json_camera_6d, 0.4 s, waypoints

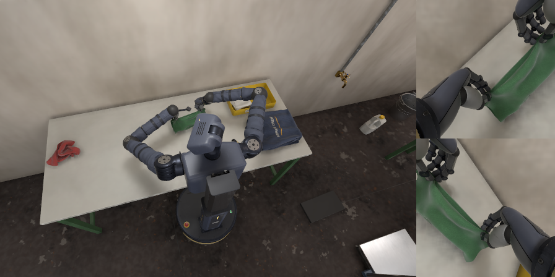R -60 -210 1588, 2 56 83, -65 -62 44, 4, tips 15 41 123, 21 59 125, 4 60 125, -13 55 122, -27 57 109. L -228 -143 1540, -2 58 81, 21 80 -56, 2, tips 17 -42 122, 21 -59 125, 4 -59 124, -13 -55 122, -28 -57 109. Base. Camera 2170, 5 -50 -87
{"right": {"position": [-0.060, -0.210, 1.588], "rotation": [-0.764, 0.545, -0.347, -0.645, -0.624, 0.441], "gripper": 0.004, "thumb": [0.015, 0.041, 0.123], "index": [0.021, 0.059, 0.125], "middle": [0.004, 0.060, 0.125], "ring": [-0.013, 0.055, 0.122], "little": [-0.027, 0.057, 0.109]}, "left": {"position": [-0.228, -0.143, 1.540], "rotation": [0.977, -0.162, 0.140, 0.214, 0.797, -0.565], "gripper": 0.002, "thumb": [0.017, -0.042, 0.122], "index": [0.021, -0.059, 0.125], "middle": [0.004, -0.059, 0.124], "ring": [-0.013, -0.055, 0.122], "little": [-0.028, -0.057, 0.109]}, "base": [0.000, 0.000, 0.000]}

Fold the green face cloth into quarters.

{"right": {"position": [-0.075, -0.219, 1.627], "rotation": [-0.763, 0.544, -0.349, -0.643, -0.591, 0.487], "gripper": 0.000, "thumb": [0.016, 0.052, 0.118], "index": [0.020, 0.051, 0.122], "middle": [0.004, 0.056, 0.123], "ring": [-0.013, 0.055, 0.122], "little": [-0.027, 0.057, 0.109]}, "left": {"position": [-0.242, -0.151, 1.580], "rotation": [0.977, -0.162, 0.140, 0.214, 0.770, -0.601], "gripper": 0.000, "thumb": [0.017, -0.052, 0.118], "index": [0.020, -0.052, 0.123], "middle": [0.004, -0.058, 0.123], "ring": [-0.013, -0.055, 0.122], "little": [-0.028, -0.057, 0.109]}, "base": [0.000, 0.000, 0.000]}
